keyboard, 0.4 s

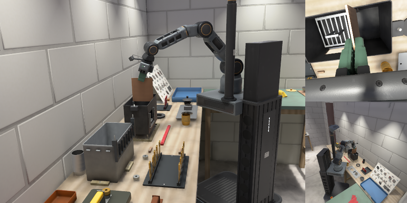R -77 275 1560, -34 94 6, 19 0 98, 3. Base. Camera 594, -1 26 97, 100 4 0

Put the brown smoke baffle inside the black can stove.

> f30 x2
